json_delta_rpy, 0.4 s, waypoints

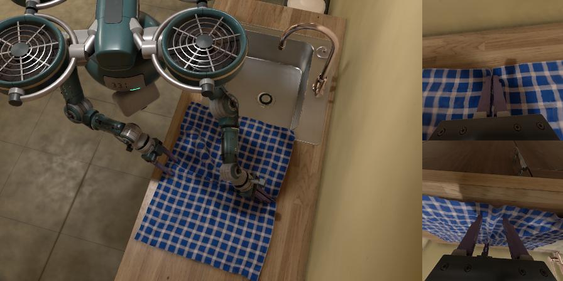R 273 115 32, 22 53 -82, -94 35 -2, 46. L 417 461 16, 20 61 -76, 95 -31 0, 3. Camera 873 231 1458, -44 2 -90, 5 100 0

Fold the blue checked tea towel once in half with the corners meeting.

{"right": {"position": {"x": -11.9, "y": 5.3, "z": -0.8}, "grip": 0.74}, "left": {"position": {"x": -2.2, "y": 0.0, "z": -2.9}, "rotation": {"roll": -0.2, "pitch": 0.3, "yaw": 0.1}, "grip": 0.06}}
